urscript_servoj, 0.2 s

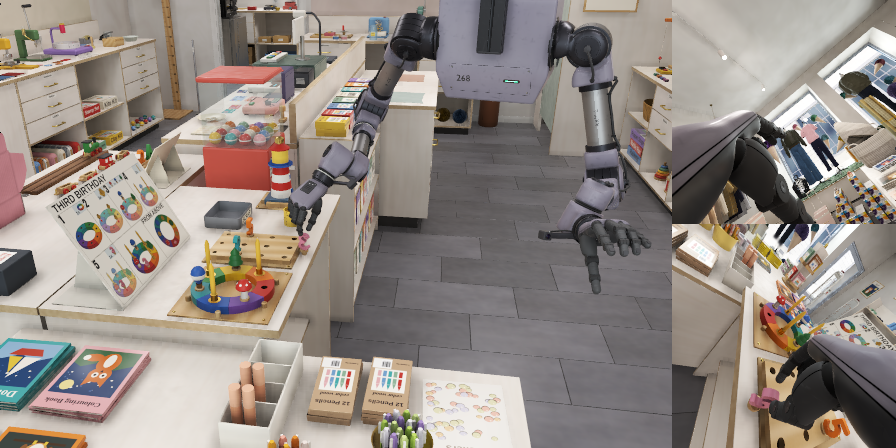R joints -41 31 118 -15 -47 49, 288 -437 76, 3 -18 -98, 95 -29 9, 13, tips 15 27 124, 22 66 126, 5 43 74, -11 40 66, -27 38 59. L joints 0 15 110 123 26 -112, 602 333 269, 84 30 -45, -42 -16 -89, 96, tips 15 12 123, 26 -105 124, 5 -106 125, -16 -106 122, -40 -102 103. Torso joints 582. Base. Camera 1654 290 779, -83 -38 -41, -42 91 -1
servoj([-0.7075, 0.5414, 2.0523, -0.2654, -0.8212, 0.8582]) # right
rq_move(221) # right
set_thumb([0.015, 0.027, 0.124]) # right
set_index([0.022, 0.066, 0.126]) # right
set_middle([0.005, 0.043, 0.074]) # right
set_ring([-0.011, 0.040, 0.066]) # right
set_little([-0.027, 0.038, 0.059]) # right
servoj([-0.0005, 0.2638, 1.9194, 2.1403, 0.4531, -1.9610]) # left
rq_move(0) # left
set_thumb([0.015, 0.012, 0.123]) # left
set_index([0.026, -0.105, 0.124]) # left
set_middle([0.005, -0.106, 0.125]) # left
set_ring([-0.016, -0.106, 0.122]) # left
set_little([-0.040, -0.102, 0.103]) # left
set_torso([0.582])
set_base([0.000, 0.000, 0.0000])

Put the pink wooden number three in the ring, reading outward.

servoj([-0.6905, 0.5161, 2.0032, -0.2776, -0.7819, 0.8465]) # right
rq_move(228) # right
set_thumb([0.015, 0.029, 0.124]) # right
set_index([0.022, 0.064, 0.126]) # right
servoj([-0.0008, 0.2644, 1.9195, 2.1411, 0.4529, -1.9612]) # left
set_base([0.000, 0.000, 0.0001])
